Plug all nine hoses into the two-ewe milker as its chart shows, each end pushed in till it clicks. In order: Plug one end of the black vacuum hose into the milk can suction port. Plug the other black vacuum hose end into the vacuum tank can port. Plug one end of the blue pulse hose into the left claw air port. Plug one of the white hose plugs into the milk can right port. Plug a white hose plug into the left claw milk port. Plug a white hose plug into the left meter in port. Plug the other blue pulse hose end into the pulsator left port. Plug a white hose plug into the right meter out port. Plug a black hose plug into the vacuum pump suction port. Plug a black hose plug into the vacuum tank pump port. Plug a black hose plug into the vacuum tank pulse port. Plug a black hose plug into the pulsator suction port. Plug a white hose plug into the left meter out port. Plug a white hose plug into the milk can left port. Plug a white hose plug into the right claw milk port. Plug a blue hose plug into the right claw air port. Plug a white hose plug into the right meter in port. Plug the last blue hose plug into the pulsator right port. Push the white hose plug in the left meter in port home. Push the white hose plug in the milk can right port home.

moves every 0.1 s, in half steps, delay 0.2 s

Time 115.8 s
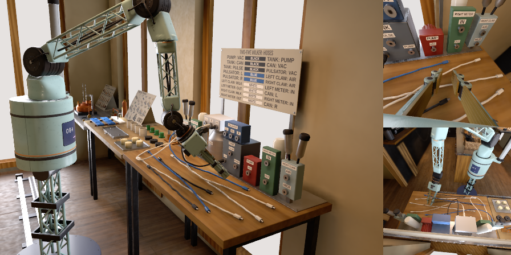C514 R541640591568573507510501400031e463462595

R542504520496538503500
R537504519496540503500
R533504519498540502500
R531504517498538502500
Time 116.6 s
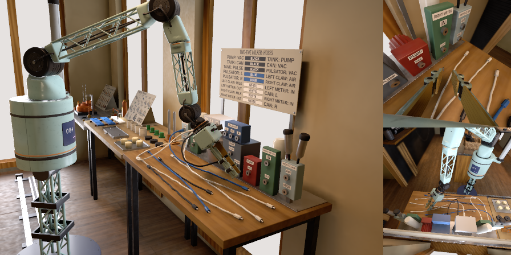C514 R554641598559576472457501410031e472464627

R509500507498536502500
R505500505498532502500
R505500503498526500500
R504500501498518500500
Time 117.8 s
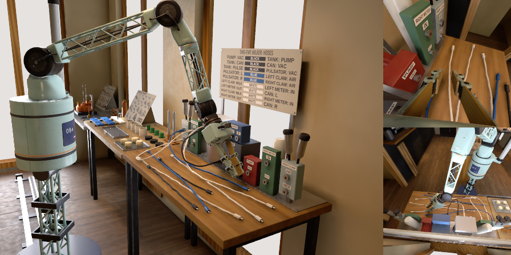C514 R556642599542577452425500434031e475467641

R526532510493496495497
R537544515491496491500
R541548516491496491500
R534546509493496493500
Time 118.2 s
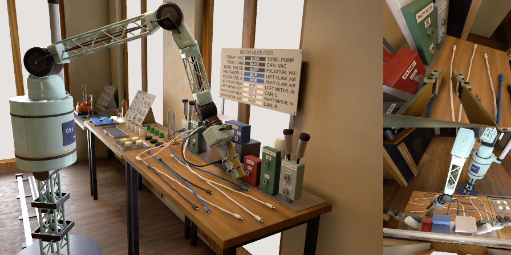C514 R560646600545575451426499432028e478476644

R523544503
R512532498499498494500
R508524497499498496500
hold
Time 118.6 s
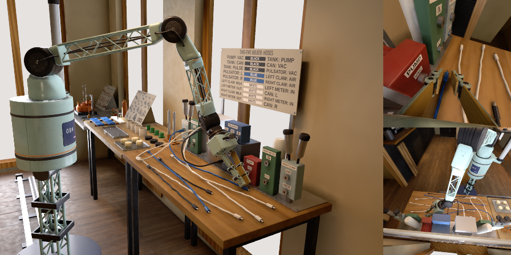C514 R566656601547571448427499432028e481488646

R500504498
hold
hold
hold
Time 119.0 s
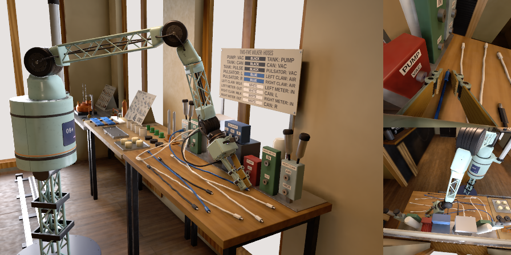C514 R567659601549571449428500431028e482489645

R502500500500500500472
hold
hold
hold
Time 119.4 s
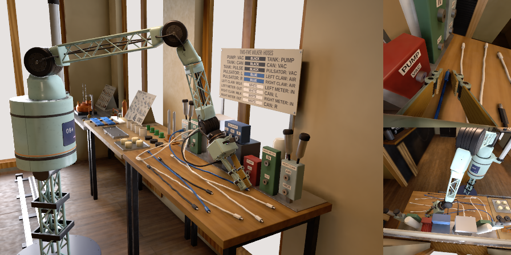C514 R567659601549571449428500431019e482489645

hold
hold
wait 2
R490476503
R476454504500504500500
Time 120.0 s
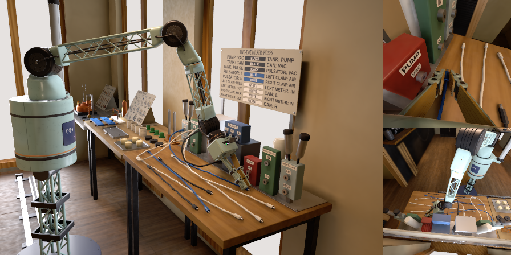C514 R567659601549571449428500431014e482489645

R448448492500510500500
R426456477500516502500
R410464467498520502500
R403466462499522504500
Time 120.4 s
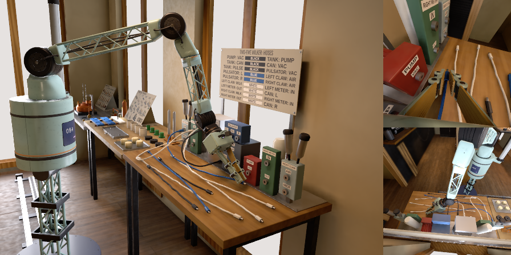C514 R557649600547570447424501435014e479477645

R403470460499524504500
R403472458499524504500
R403470462499524504500
R401470463499524504500
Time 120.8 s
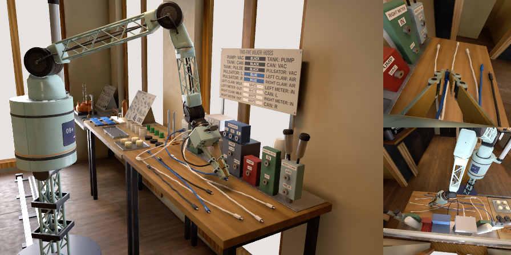C514 R536641592539571441416502446014e475467642

R402464467499522504500
R403462472499518504500
R404456480501514506500
R405450488503512508500
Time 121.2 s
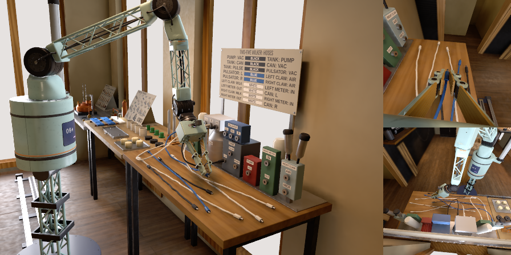C514 R515634585531571437409502458014e470457639

R407446498507508507500
R410442506509504507500
R415438511509500509500
R418434517509496509500
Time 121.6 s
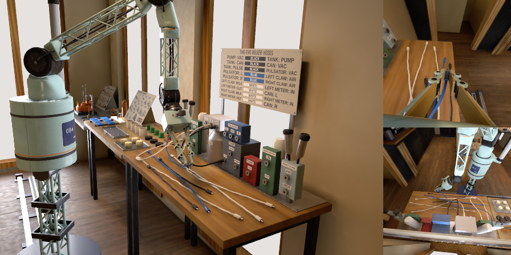C514 R495622585527575440408502461014e462441636

R423430526510492511500
R432426533512488510500
R446422541512482510500
R459418549512478510500
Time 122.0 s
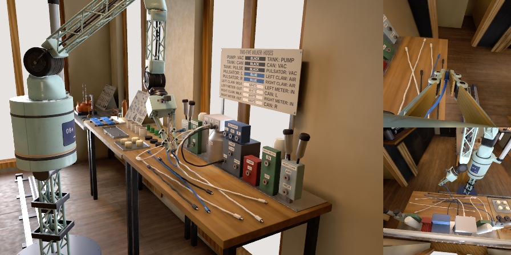C514 R478606590528580447411501454014e447420636

R474416557512474510500
R487416563512470510500
R496416565512466510500
R498416567512464510500
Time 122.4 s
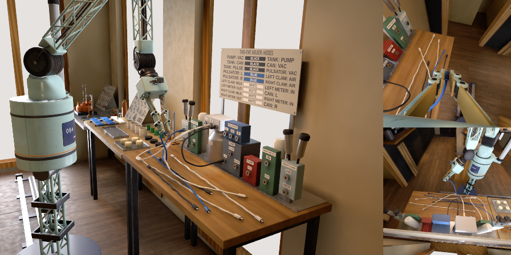C514 R472588602532585458422499438014e426399639

R502420566511464508500
R514428567509464507500
R540458565505464503500
R564492563502464498500
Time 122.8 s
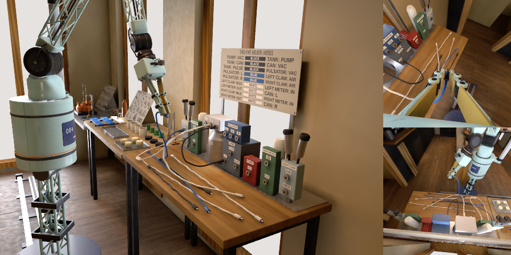C514 R473570617536589472441499419014e404384643

R580514557501466494500
R575522551501468492500
R574524547500468488500
R573530543500468488500
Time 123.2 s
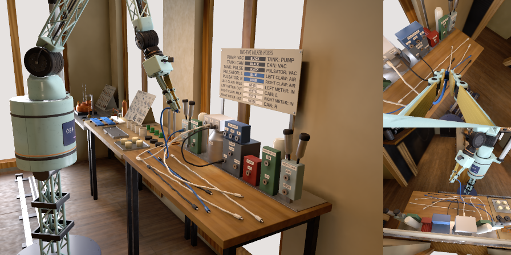C514 R487572629543588480462498408014e410387646

R571536542500466490500
R571542538502464488500
R570548534502464488500
R565550530502462488500
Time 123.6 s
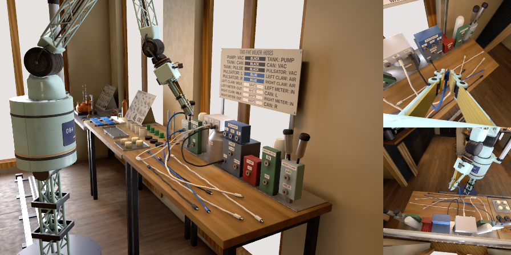C514 R502580637553584490485498401014e423396646

R559550525504462487500
R554550520506464487500
R549550517506464487500
R545548515506462487500
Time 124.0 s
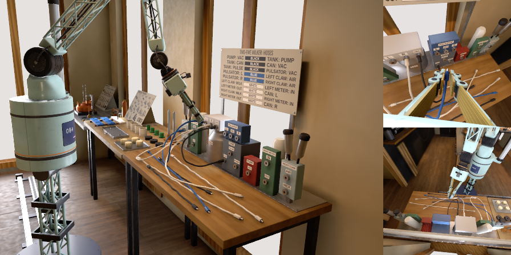C514 R516591643560580506511499401014e437409640

R542546512506462487500
R538544508506464487500
R533540507506468489500
R536536509507474491500
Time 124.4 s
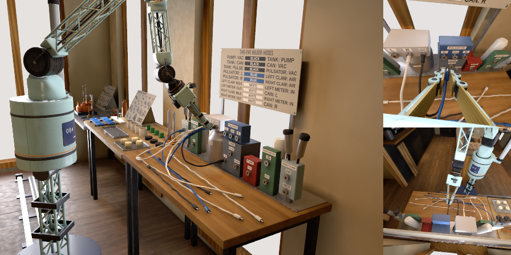C514 R525601646562575524537499407014e448422630

R536532513505480493500
R530522514
R522510511502498498500
R511504504
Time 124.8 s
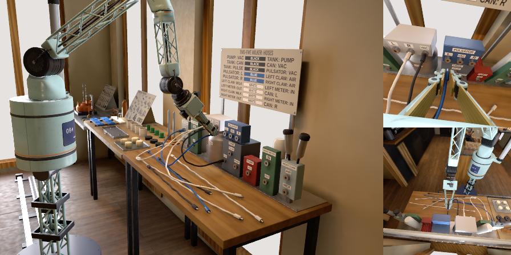C514 R532608649561571535550500414014e455432624

hold
hold
R500500500
R505500505500498500500
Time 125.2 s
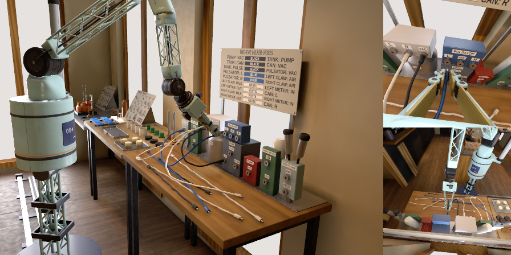C514 R533608649561571535550500413014e455433624

R519494515500496500500
R525492520500494500500
R523498517
R516504510
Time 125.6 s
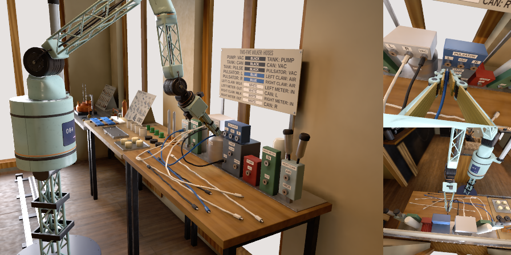C514 R537607652560571537553500415014e456434626

R513506508
R513504508
R511500506
R509498507
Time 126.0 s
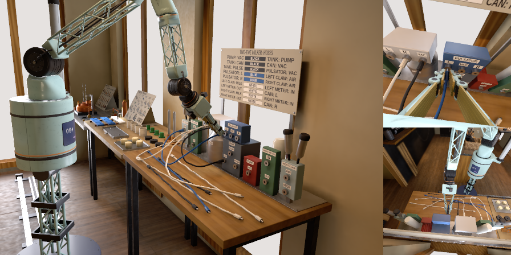C514 R540609654560571537553500415014e457435627

R507498505
hold
hold
R509498507
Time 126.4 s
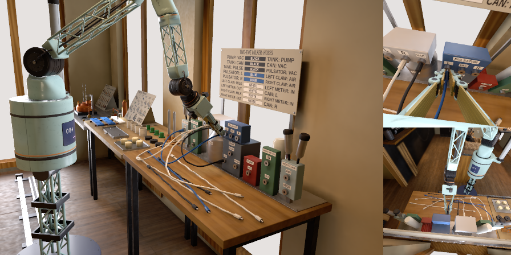C514 R541609654560571537552499415014e457435628

R514498510
R520498513
R524498514
R524498514
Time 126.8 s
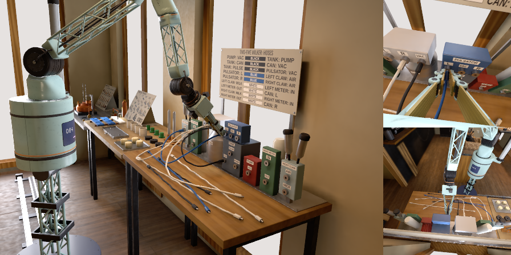C514 R541608655559572536553500415014e457435629

R520498513
R507498505
R500498500
R498498500
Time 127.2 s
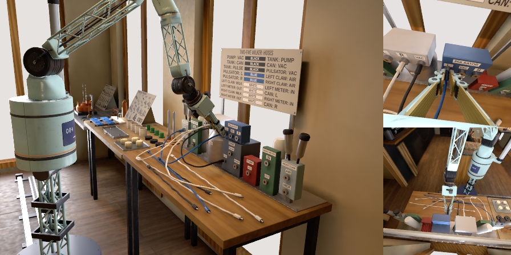C514 R542608655560572535552499414014e457435630

hold
hold
R500498502500500500514
R500498502
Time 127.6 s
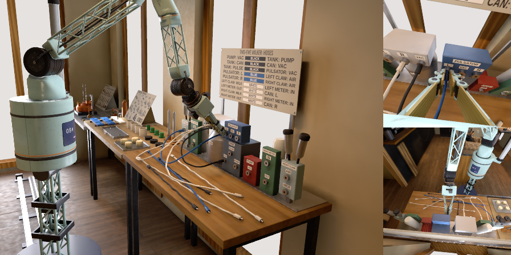C514 R542608655561570536552499415014e458435629

hold
hold
hold
hold
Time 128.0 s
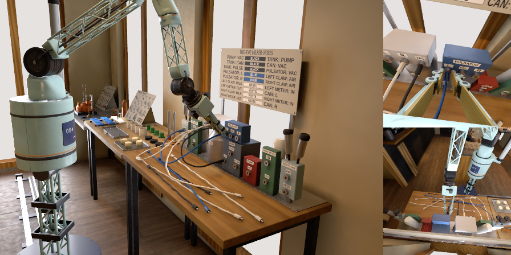C514 R542608656560571537553500415028e457435629

R496500499
R482490489
R468478475500502498500
R462470453500506498500
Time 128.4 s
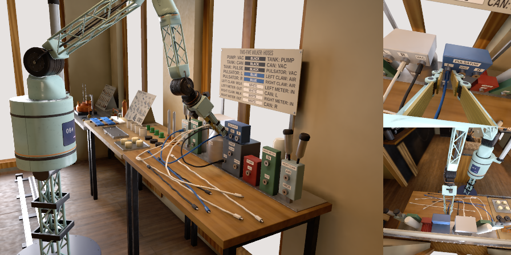C514 R540608655560571537553500415028e457434628

R468472436502514500500
R488486419502522502500
R508498406500530500500
R520514404500534500500
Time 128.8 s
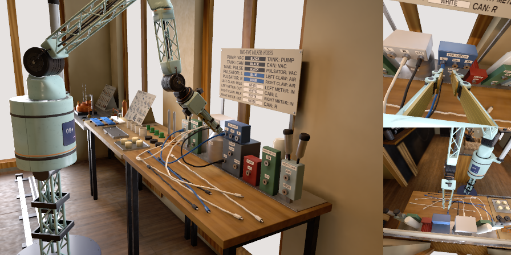C514 R534602641564570531544500410028e451428621

R524526405498536500500
R526538409498538500500
R527548415498538500500
R528556421496538501500
